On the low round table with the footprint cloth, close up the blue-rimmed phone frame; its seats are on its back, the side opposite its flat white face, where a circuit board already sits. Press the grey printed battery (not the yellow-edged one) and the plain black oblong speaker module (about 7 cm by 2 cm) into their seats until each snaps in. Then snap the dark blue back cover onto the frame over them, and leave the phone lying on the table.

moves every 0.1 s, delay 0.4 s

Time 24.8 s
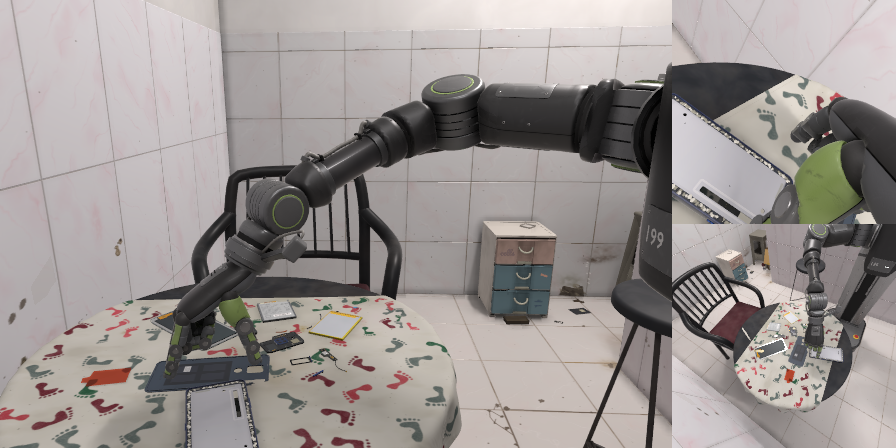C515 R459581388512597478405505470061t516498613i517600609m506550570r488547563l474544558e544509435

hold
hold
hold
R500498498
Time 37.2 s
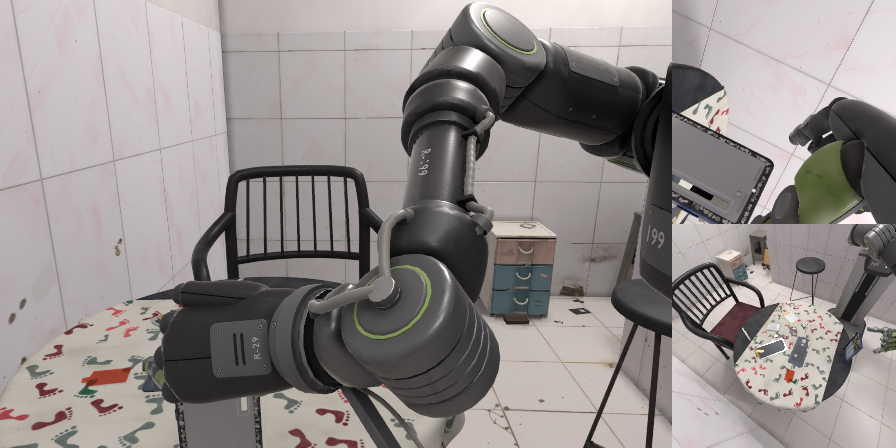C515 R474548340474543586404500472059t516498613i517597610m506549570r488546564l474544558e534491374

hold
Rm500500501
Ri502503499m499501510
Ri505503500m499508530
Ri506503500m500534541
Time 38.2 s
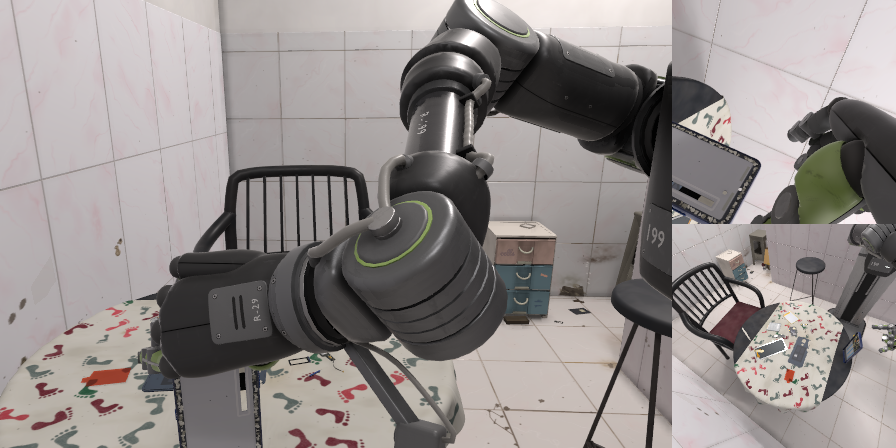C515 R474546339475547585404500471069t516498613i522600610m505565607r488546564l474544558e533489375

R500496503494500499500
R498490509483500496500m500501500
R497484515474500493500
R497482517470500491500e500488557
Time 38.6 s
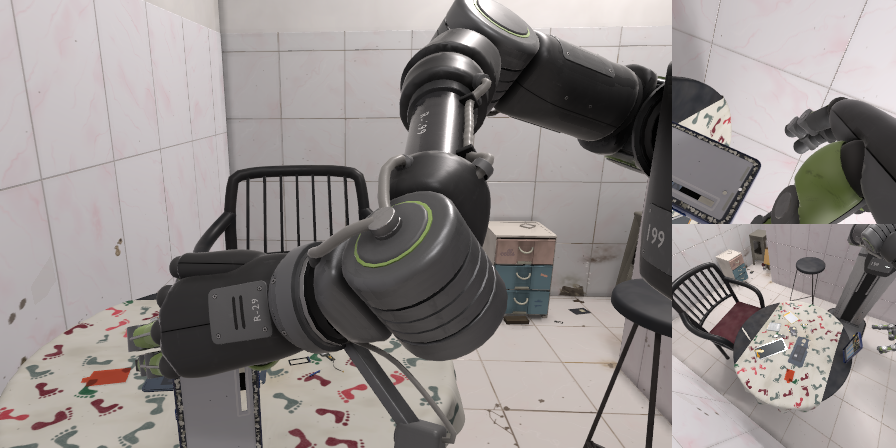C515 R474546339475547585404500471084t516498613i525601610m507600614r488546564l474544558e533489375

R497484517470500491500e502496558
R496487517470500491500e505502557
R496490518470500492500e508506554
R496493518470501491500e511511552
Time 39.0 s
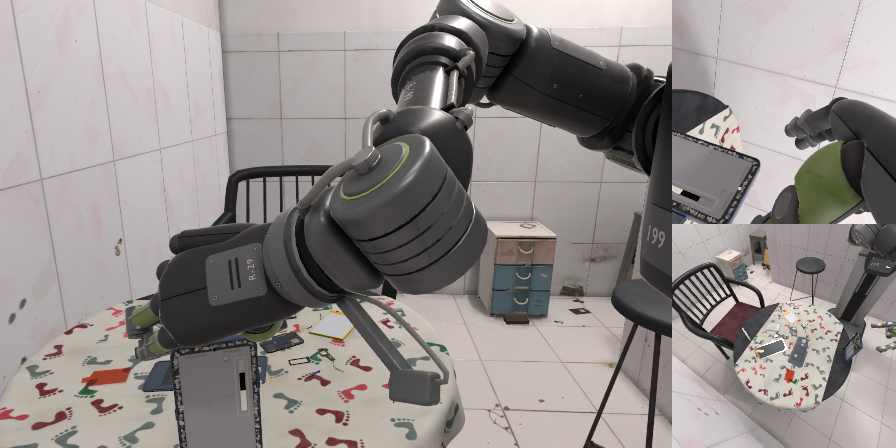C515 R473543343479567571404500471084t516498613i525601610m507602614r488546564l474544558e533484391

R495496519470501491500e513516549
R495499520470500491500e515520546
R495502520470500492500e517522542
R495503520470500492500e519523538
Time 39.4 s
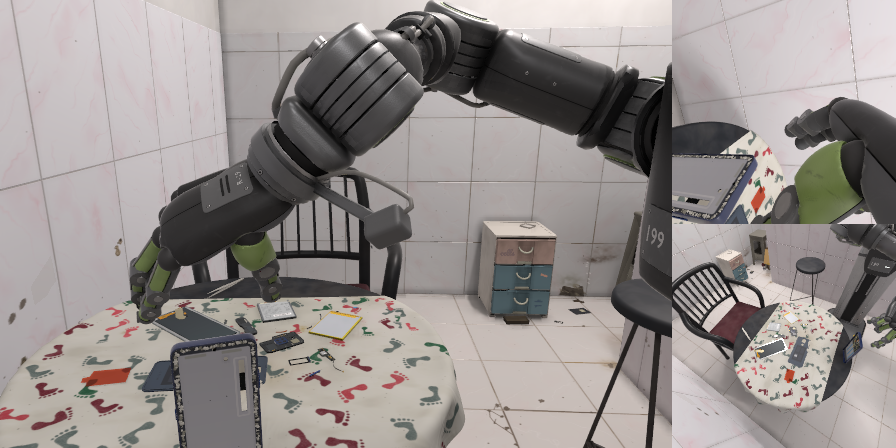C515 R472539348488592538404500471084t516498613i525600610m507602614r488546564l474544558e535486413

R495504520470500492500e518526532
R494504520470500491500e518528528
R494505519470500491500
R495507519470500491500
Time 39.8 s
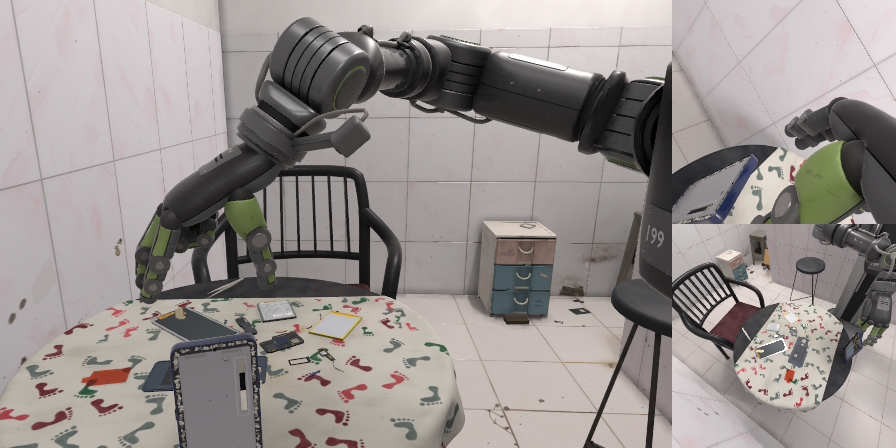C515 R470539355500600498404500472084t516498613i525600610m507602614r488546564l474544558e541494429

R496514516470500492500
R497525511470500492500
R497536506470500491500
R498545502470500491500e504548494
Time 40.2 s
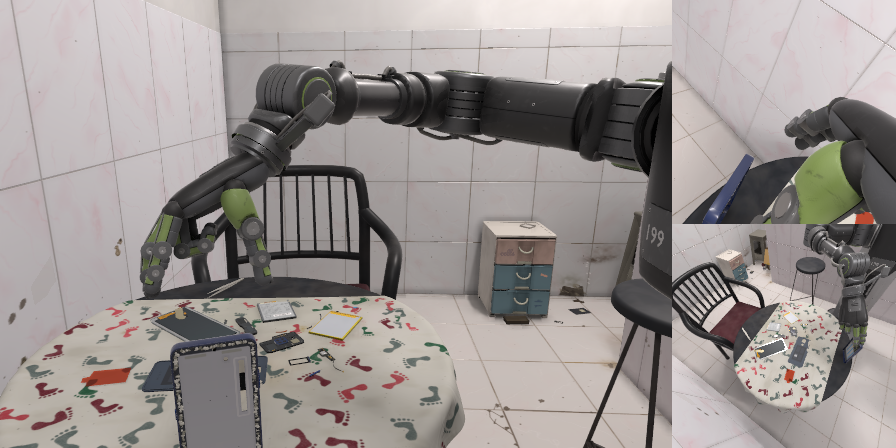C515 R468541362513591459404500471084t516498613i525600610m507602614r488546564l474544558e548505438

R499550499470501492500e503554487
R500553498470501492500
R501548495474500493500
R503537490482500495500
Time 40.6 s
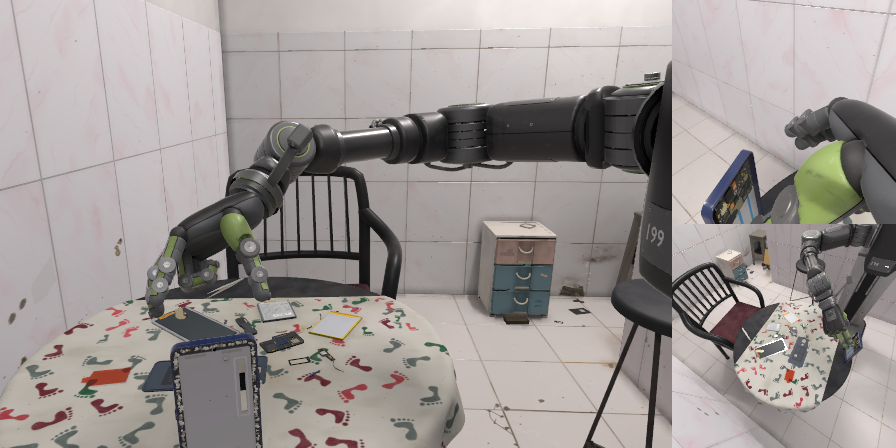C515 R466551365522565427404500471084t516498613i525600610m507602614r488546564l474544558e550520439

R504524485490500497500
R506516481
R505509484
R504504490
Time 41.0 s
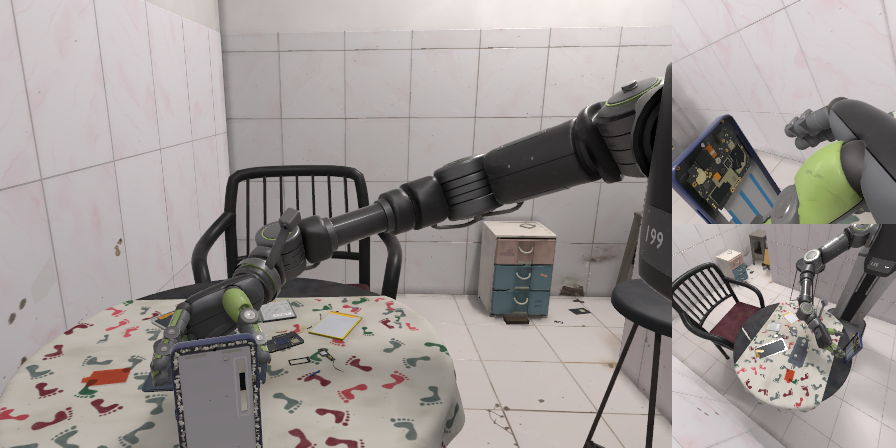C515 R466569364527532409404500471084t516498613i525600610m507602614r488546564l474544558e550537430

hold
hold
hold
R502500495
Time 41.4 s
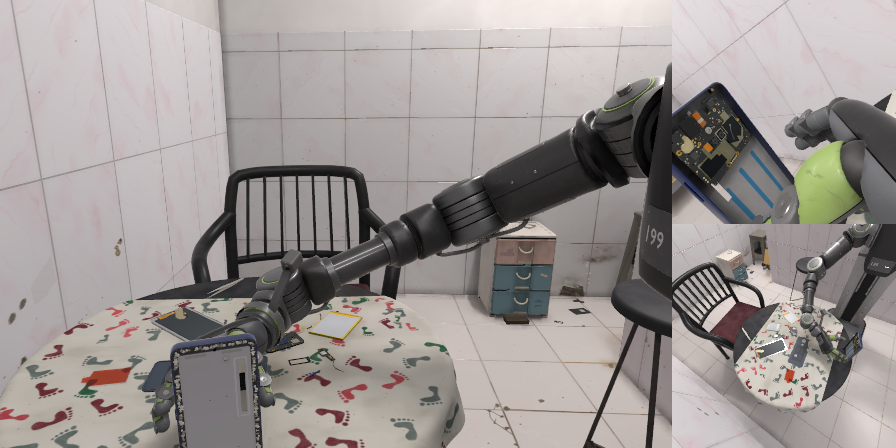C515 R468575358527526407404500472084t516498613i525600610m507602614r488546564l474544558e550541427

R505500490
R506500486
R505499486
R503499491
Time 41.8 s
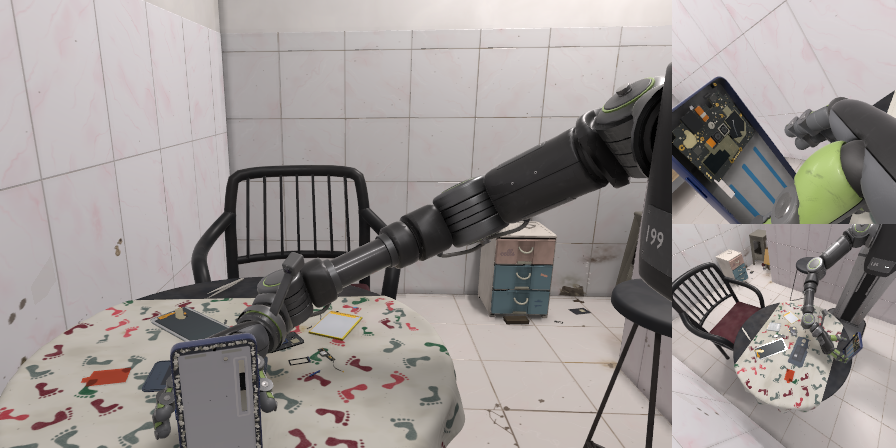C515 R468575358527526407404500472084t516498613i525600610m507602614r488546564l474544558e550541427

hold
R501499499
hold
hold
